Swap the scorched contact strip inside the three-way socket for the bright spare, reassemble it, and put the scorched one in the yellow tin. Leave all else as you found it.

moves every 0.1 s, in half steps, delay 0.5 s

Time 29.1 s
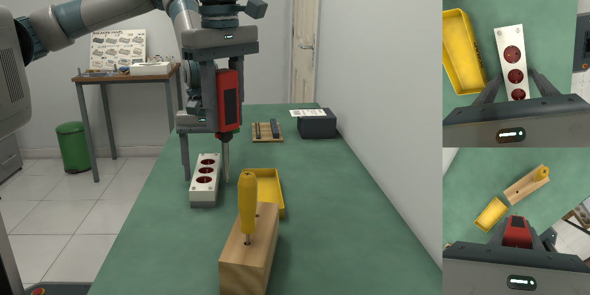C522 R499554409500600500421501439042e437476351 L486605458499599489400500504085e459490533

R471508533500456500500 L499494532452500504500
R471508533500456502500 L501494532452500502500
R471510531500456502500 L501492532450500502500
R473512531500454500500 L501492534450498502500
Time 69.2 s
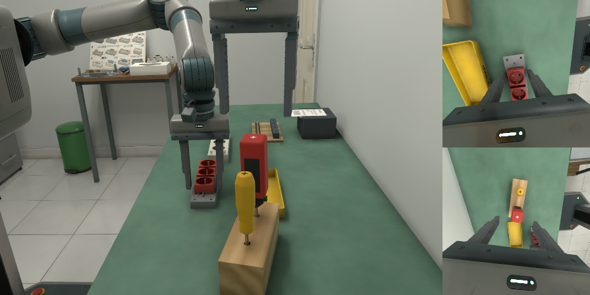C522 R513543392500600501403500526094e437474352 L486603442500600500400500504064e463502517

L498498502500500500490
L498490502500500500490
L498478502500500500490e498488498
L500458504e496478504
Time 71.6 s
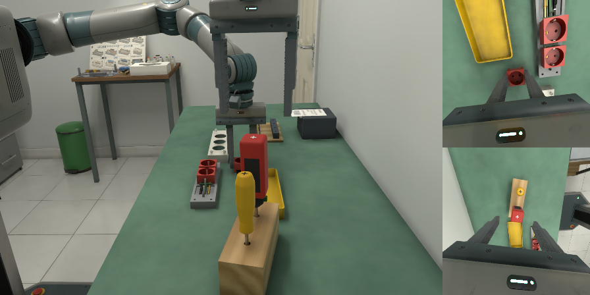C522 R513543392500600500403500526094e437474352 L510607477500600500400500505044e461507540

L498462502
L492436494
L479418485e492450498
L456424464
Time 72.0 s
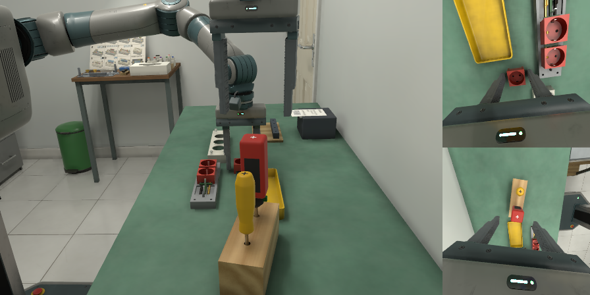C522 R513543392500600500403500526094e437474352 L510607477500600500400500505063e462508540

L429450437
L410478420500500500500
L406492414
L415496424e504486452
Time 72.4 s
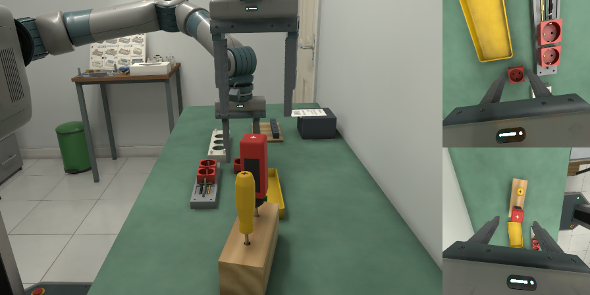C522 R513543392500600500403500526094e437474352 L509600476500600500400500505063e461505541

L431498441e502488460
L454498462
L475498481
L488498491
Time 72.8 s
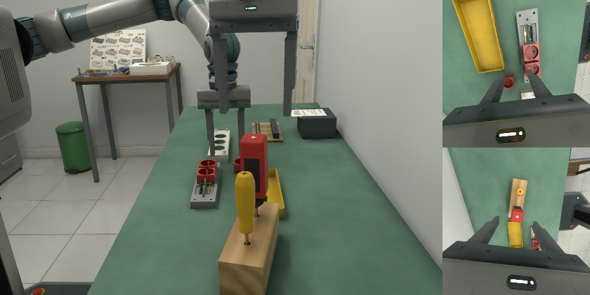C522 R513543392500600500403500526094e437474352 L498592466501600500400501505063e460496538

hold
hold
hold
L496514502
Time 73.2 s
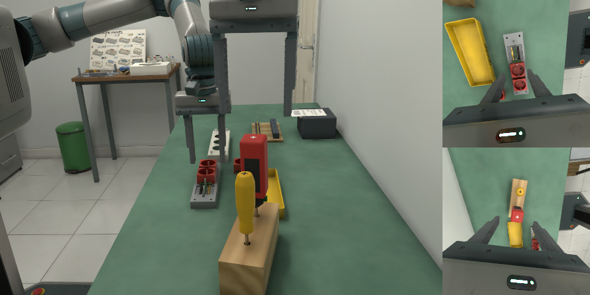C522 R513543392500600500403500526094e437474352 L487592455501600500400501505063e460493530

L496532502
L496544502
L498546502
L498540502
L496532502
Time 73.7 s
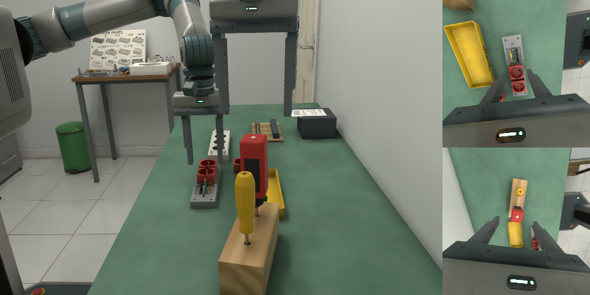C522 R513543392500600500403500526094e437474352 L486592455501600500400501505063e461493530

L498518502
hold
hold
hold
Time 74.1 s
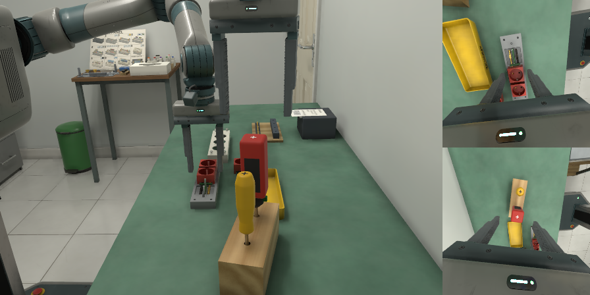C522 R513543392500600500403500526094e437474352 L486599455500600500400500505063e462497529

L498498502500500500460
L498498500500500500460
L498498500500500500460
L498498500500500500490
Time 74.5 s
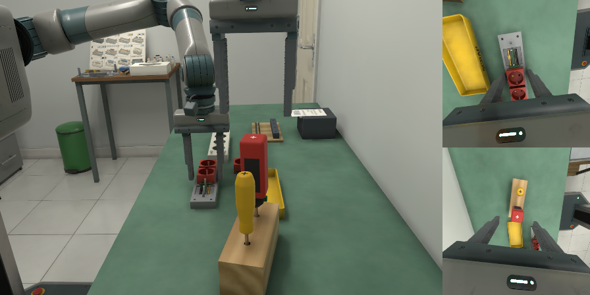C522 R513543392500600500403500526094e437474352 L486603455500600500400501505063e462500529

L498490502500500500490
L498476502500500500490
L496458506e494474506
L493440512e491464516
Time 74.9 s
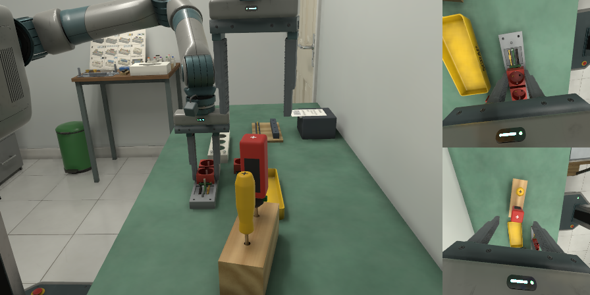C522 R513543392500600500403500526094e437474352 L486603455500600500400500505044e462500529

L484442539e486460543
L471458573e481466573
L460480606
L455494624
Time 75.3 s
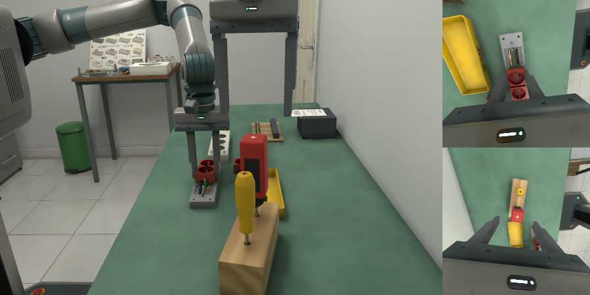C522 R513543392500600500403500526094e437474352 L486600455500600500400500505044e462498529

L451498628
L452498630e457494622
L453512620e459502608
L460532602e466516590
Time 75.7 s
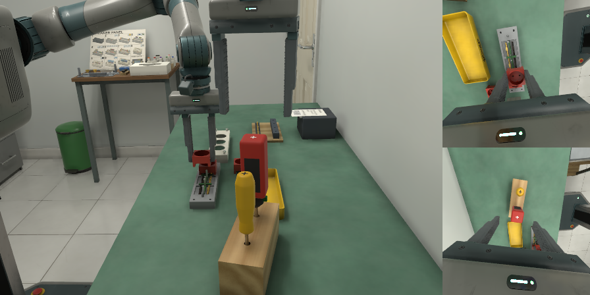C522 R513543392500600501403500526094e437474352 L483593462501600500400501505044e460492535

L471556573e484534555
L484566539e501542522
L493564514e510540502
L496548502e512532493
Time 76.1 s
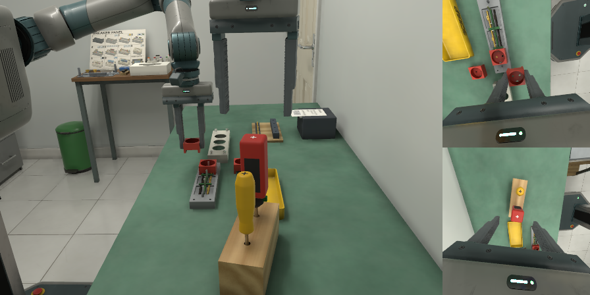C522 R513543392500600500403500526094e437474352 L475592484501600499400501505044e453490557

L498530500e508520496
hold
L498504500500500500519
hold
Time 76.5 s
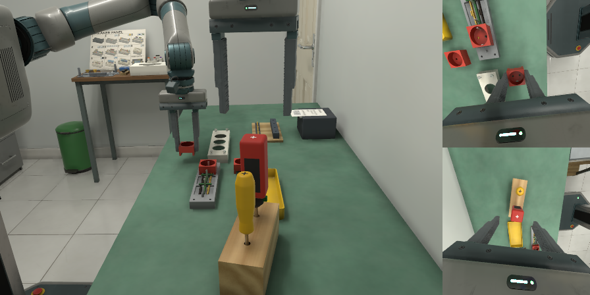C522 R513543393500600500403500526094e437474352 L471602496500600500400500505044e449494568

hold
hold
L498486500
L498462500
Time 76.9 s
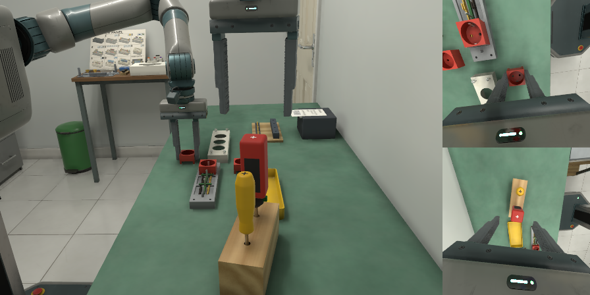C522 R513543392500600500403500526094e437474352 L470607496500600500400500505044e450498568

L504436492
L511418478
L526424451
L543450418e529478423
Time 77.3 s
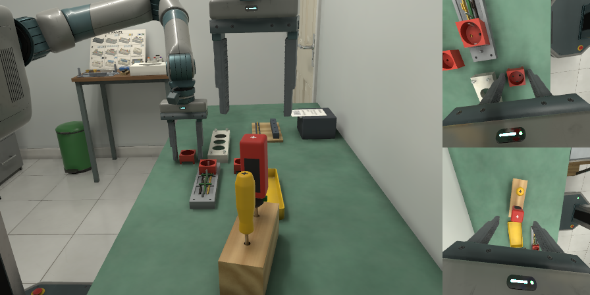C522 R513543392500600500403500526094e437474352 L470607496500600500400500505063e450498567

L554478396500500500500e542494396
L559492385
L552498398
L541496420
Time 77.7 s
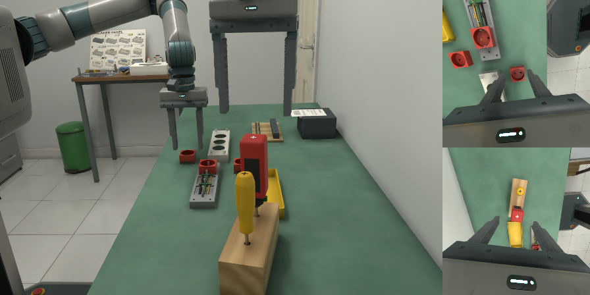C522 R513543393500600500403500526094e437474352 L472597494500600500400500505063e449493568

L526498449
L515498473
hold
hold
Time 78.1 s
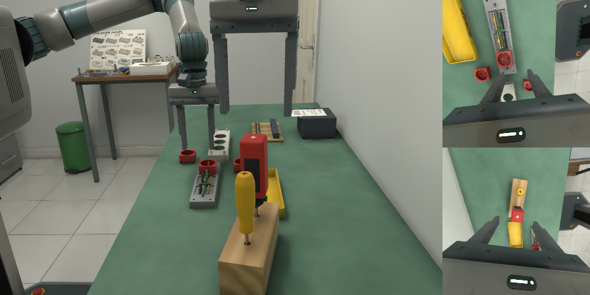C522 R513543392500600500403500526094e437474352 L482592477499600500400499505063e455490553

hold
L498498500
hold
hold
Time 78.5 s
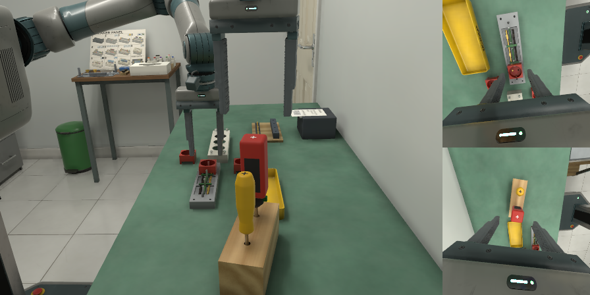C522 R513543392500600500403500526094e437474352 L486592468500600500400500505063e458492542

hold
L498514502
L500530504
L500544504
L498546502e510530490
L498540500e508524490
L498532500
hold
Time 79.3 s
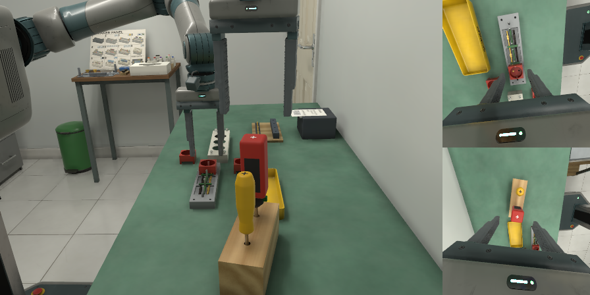C522 R513543392500600500403500526094e437474352 L487593468500600500400500505063e458493542

L498508502
hold
hold
hold
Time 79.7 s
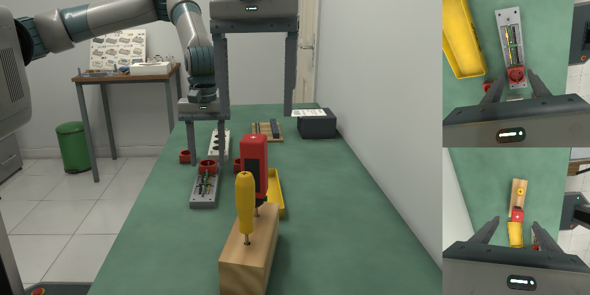C522 R513543392500600500403500526094e437474352 L487601468500600500400500505063e460497541

L498498500500500500460
L498498500500500500460
L498498500500500500460
L498496500500500500490
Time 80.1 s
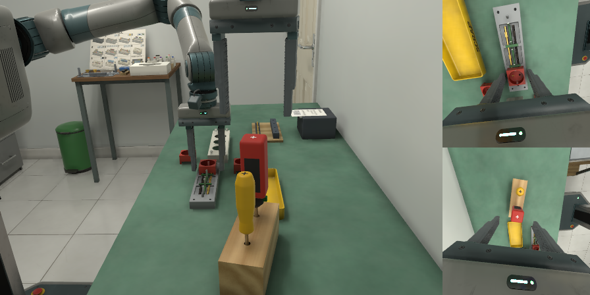C522 R513543392500600500403500526094e437474352 L487603468500600500400500505063e460499540

R493498512500498500500 L498490500500500500490
R481500535500496500500 L498476500500500500490
R469508563500492500500 L496458506
R458520588500490500500 L493438514
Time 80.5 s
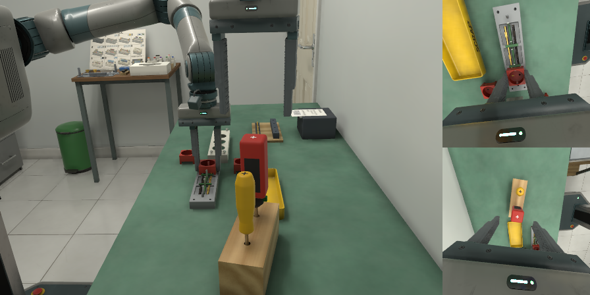C522 R513543392500600500403500526094e437474352 L487603468500600500400500505043e460499540

R450540602500488500460 L482440541
R448560606500488500460e521508531 L467460575e471468573
R450578600500490500460e526516535 L455482608
R454590596500490500467e530524537 L447494624
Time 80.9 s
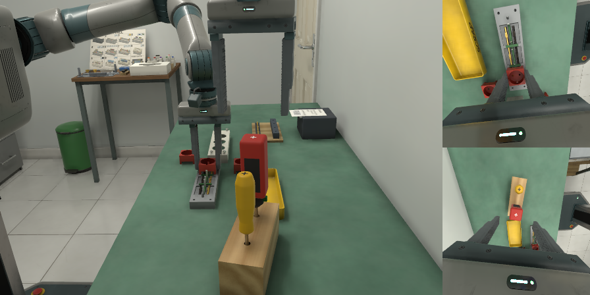C522 R512543395500600501403500525094e437473353 L487601468500600500400500505044e460498540

R456596592502492500500e534532539 L445498628
R456600588502492500500 L445498628
R458598586502492500500 L443498629
R456600586500490500500 L443498629
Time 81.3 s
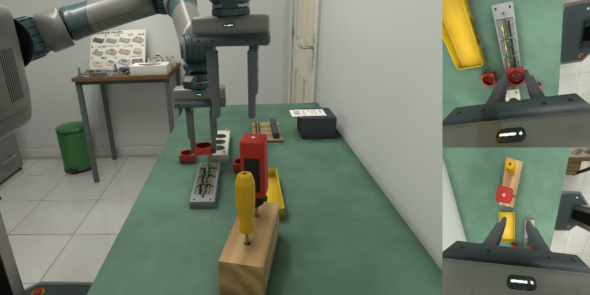C522 R503551412500600500402500518049e438473356 L483593476500600500400500505044e457492547

R458596584500490500500 L447510620
R459594580502490500500 L456532604e438550597
R465582570502492500500 L467554575e459562570
R472564555 L482566541e486566537
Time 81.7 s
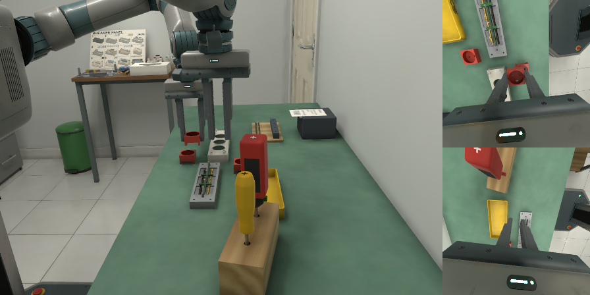C522 R496568428500600500401500513022e443477363 L474592498500600499400500505044e448490568

R481540535 L491564512e505558512
R489520516502498500500 L496550500e510552502
L498530496
L498514498
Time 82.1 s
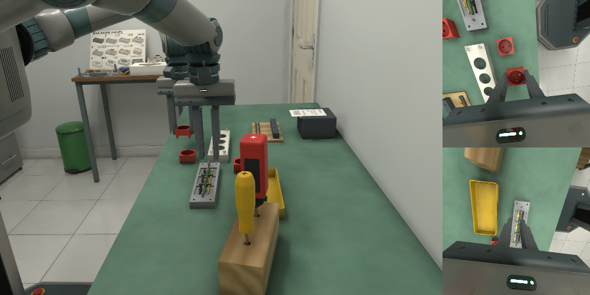C522 R488587444500600500400500506022e451486375 L465597520500600499400500505044e433497592

L498504500500500498519
R498498498
hold
hold
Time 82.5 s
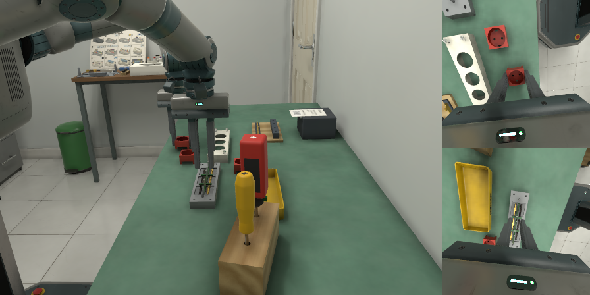C522 R486593449500600500400500505022e453489379 L464606522500600500400500505044e433504593

L498488498
L498472498
L498450498
L498434498
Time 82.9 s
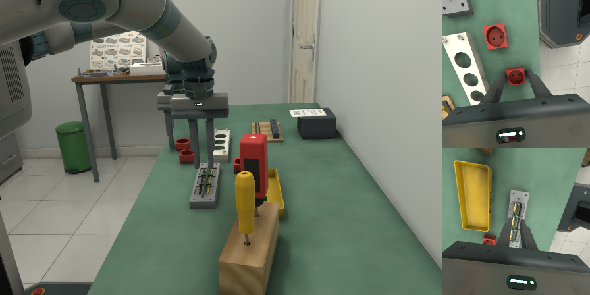C522 R486593449500600500400500505022e453489379 L464608522500600500400500505063e433506593

L498432498
L498440498
L498458498
L498476498
hold
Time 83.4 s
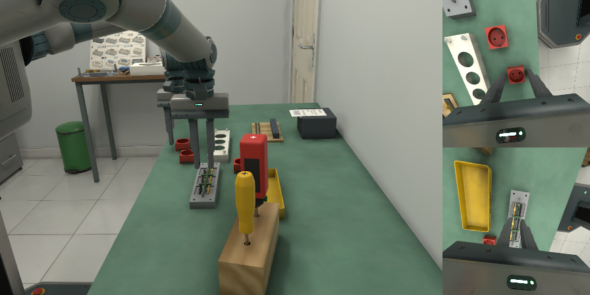C522 R486593449500600500400500505022e453489379 L464602522500600500400500505063e431503594

hold
hold
hold
hold
